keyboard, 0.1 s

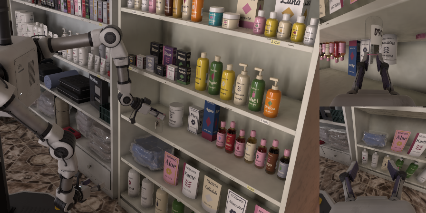R -268 1024 1477, 49 10 87, 87 -14 -48, 78. L 39 754 1713, 84 50 22, -25 0 97, 20. Camera 1508, 2 38 92, 100 -4 0

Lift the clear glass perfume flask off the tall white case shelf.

L> a3 r7 s1 x8
